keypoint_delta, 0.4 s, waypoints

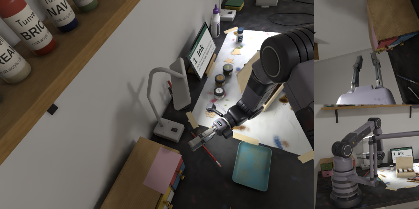R -16 558 245, -87 7 -49, 5 100 6, 24. Camera 736, -19 79 58, 97 23 0

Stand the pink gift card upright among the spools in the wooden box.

R493514503508482490504483484
